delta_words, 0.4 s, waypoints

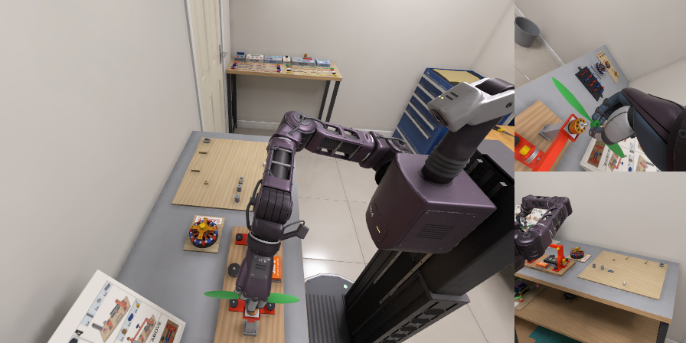R 13 521 198, -20 98 3, -7 1 -100, 9, tips 12 28 105, 20 49 105, 5 50 106, -8 36 48, -18 35 44. Base. Camera 1614, 3 66 75, 100 -4 0

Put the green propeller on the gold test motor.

R down 5 near 3 tipnear 1 ccw 1 close 9t499510497i499497500m500494497r500499500l500500499
